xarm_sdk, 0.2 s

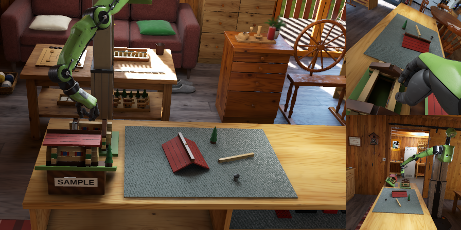R -149 -596 162, -8 18 -98, 99 -13 -11, 21, tips 15 29 124, 23 65 125, 6 65 125, -10 40 66. Base. Camera -1 -2124 1036, 12 87 -49, 99 -9 8
arm.set_servo_cartesian([-149.3, -596.4, 162.2, -173.8, -9.6, 81.7])
arm.set_gripper_position(187)
arm.move_thumb(15.3, 28.8, 124.4)
arm.move_index(23.5, 64.9, 125.1)
arm.move_middle(6.3, 64.9, 125.2)
arm.move_ring(-9.8, 40.5, 66.1)
base.move(0.0, 0.0, 0.0)

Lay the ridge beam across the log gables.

arm.set_servo_cartesian([-146.0, -596.4, 162.2, -173.6, -9.7, 81.7])
arm.set_gripper_position(190)
arm.move_thumb(15.5, 28.4, 124.4)
arm.move_index(24.2, 64.5, 125.1)
arm.move_middle(6.3, 64.8, 125.2)
arm.move_ring(-9.8, 40.3, 66.6)
base.move(28.7, 0.0, 0.0)
